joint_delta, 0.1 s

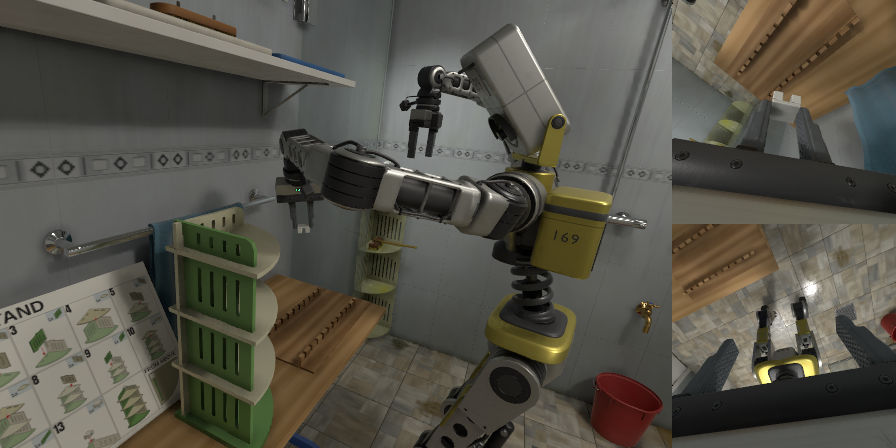R joints 147 24 -109 95 -39 95 -117, 348 -77 521, 0 0 -100, 0 -100 0, 110. L joints 110 61 -103 93 -68 81 -16, 478 275 339, 9 -29 -95, 74 66 -13, 29. Torso joints 446. Base. Camera -108 928 602, 57 -77 -28, -79 -61 8

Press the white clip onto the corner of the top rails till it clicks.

R499500500501499499500500 L554553504467511560486471 T501
